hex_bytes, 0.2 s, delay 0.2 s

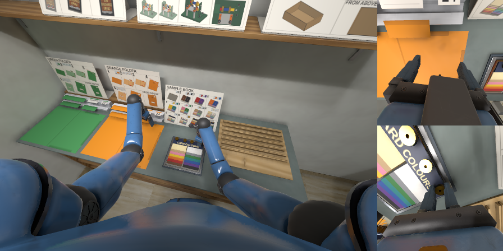R 82 784 412, 0 100 0, 49 0 87, 23. L -305 721 550, 1 100 8, 91 2 -41, 94. Base. Camera 833, 0 81 58, 100 0 0

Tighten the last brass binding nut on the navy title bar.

8008018008117FC8068C8800800800800800800000800800800
